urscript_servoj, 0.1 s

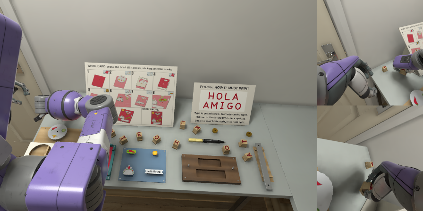R joints 96 1 -102 74 28 -78 55, 577 49 49, 21 -50 -84, 92 39 0, 21, tips 16 29 124, 24 65 125, 6 64 125, -10 40 61. L joints 44 37 0 100 63 -74 5, 543 253 146, 5 -43 -90, -97 19 -14, 36, tips 15 -22 124, 24 -73 125, 6 -73 125, -10 -40 66. Torso joints 458. Base. Camera -134 -351 894, 67 -1 -74, 3 -100 5
servoj([1.6804, 0.0135, -1.7881, 1.2891, 0.4872, -1.3700, 0.9579]) # right
rq_move(200) # right
set_thumb([0.016, 0.029, 0.124]) # right
set_index([0.024, 0.065, 0.125]) # right
set_middle([0.006, 0.064, 0.125]) # right
set_ring([-0.010, 0.040, 0.061]) # right
servoj([0.7664, 0.6457, 0.0052, 1.7443, 1.1018, -1.2904, 0.0907]) # left
rq_move(159) # left
set_thumb([0.015, -0.022, 0.124]) # left
set_index([0.024, -0.073, 0.125]) # left
set_middle([0.006, -0.073, 0.125]) # left
set_ring([-0.010, -0.040, 0.066]) # left
set_torso([0.458])
set_base([0.000, 0.000, 0.0000])

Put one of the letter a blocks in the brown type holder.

servoj([1.7134, 0.0602, -1.7610, 1.4568, 0.5023, -1.4887, 0.9830]) # right
rq_move(240) # right
set_thumb([0.017, 0.045, 0.119]) # right
set_index([0.023, 0.057, 0.122]) # right
set_middle([0.006, 0.056, 0.122]) # right
set_ring([-0.010, 0.041, 0.058]) # right
servoj([0.9103, 0.6370, -0.1328, 1.6432, 1.1192, -1.3419, -0.0766]) # left
rq_move(161) # left
set_thumb([0.015, -0.021, 0.124]) # left
set_index([0.024, -0.073, 0.126]) # left
set_middle([0.007, -0.073, 0.125]) # left
set_base([0.000, 0.000, 0.0001])
